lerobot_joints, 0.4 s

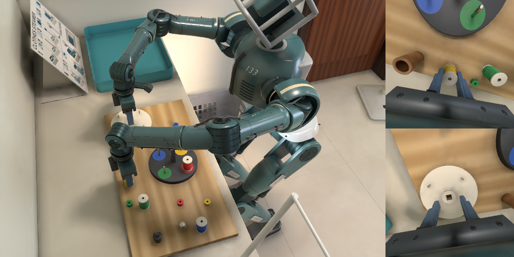R joints 101 17 -99 74 -78 87 -125, 532 -64 75, 0 1 -100, -1 100 1, 48. L joints 109 22 -123 63 -62 76 -142, 588 189 52, 0 0 -100, -9 100 0, 30. Torso joints 261. Base. Camera 602 914 1045, -21 -64 -74, -95 31 0
{"right_j1.pos": 101.0, "right_j2.pos": 17.3, "right_j3.pos": -98.7, "right_j4.pos": 74.1, "right_j5.pos": -78.3, "right_j6.pos": 87.4, "right_j7.pos": -124.7, "right_grip.pos": 44, "left_j1.pos": 109.0, "left_j2.pos": 22.3, "left_j3.pos": -123.2, "left_j4.pos": 63.3, "left_j5.pos": -62.1, "left_j6.pos": 76.4, "left_j7.pos": -142.4, "left_grip.pos": 27, "t1.pos": 261.2, "forward.pos": 0.0, "left.pos": 0.0, "turn_left.pos": 0.0}

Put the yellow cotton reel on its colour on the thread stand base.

{"right_j1.pos": 101.0, "right_j2.pos": 17.3, "right_j3.pos": -98.7, "right_j4.pos": 74.2, "right_j5.pos": -78.3, "right_j6.pos": 87.4, "right_j7.pos": -124.7, "right_grip.pos": 44, "left_j1.pos": 112.0, "left_j2.pos": 23.5, "left_j3.pos": -122.4, "left_j4.pos": 66.3, "left_j5.pos": -62.0, "left_j6.pos": 77.9, "left_j7.pos": -140.7, "left_grip.pos": 21, "t1.pos": 261.2, "forward.pos": -0.2, "left.pos": 0.0, "turn_left.pos": 0.0}
